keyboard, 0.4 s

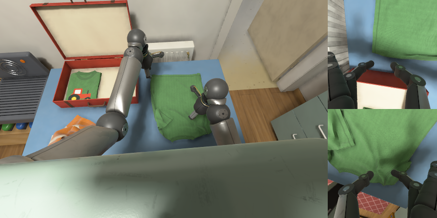R 163 640 287, -4 100 8, 80 -2 60, 40, tips 0 -30 145, 23 103 129, 0 28 147, -23 101 131. L -78 633 536, 13 98 13, 8 12 -99, 38, tips 0 28 145, 23 -103 129, 0 -27 147, -23 -102 129. Base. Head -5 64. Camera 734, 0 90 44, 100 0 0

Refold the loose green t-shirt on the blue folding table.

R> a65 f2 w9 e3 x1 L> d1 f19 w5 k2 l2
